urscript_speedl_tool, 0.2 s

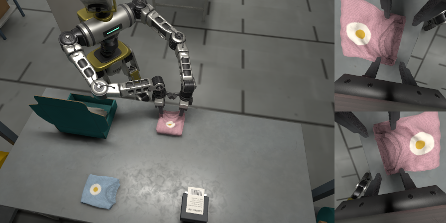R -28 1152 757, 10 99 -8, -13 -7 -99, 51. L 82 1152 743, -11 99 -6, 12 7 99, 51. Base. Camera 1207, 0 84 54, 100 0 0

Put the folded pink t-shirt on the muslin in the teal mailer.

speedl(in_tool([-0.005, -0.003, 0.041, 0.00, 0.00, 0.00]), a=5) # right
rq_move(144) # right
speedl(in_tool([-0.006, 0.007, 0.040, 0.00, 0.00, 0.00]), a=5) # left
rq_move(144) # left
set_base([0.000, 0.000, 0.00])
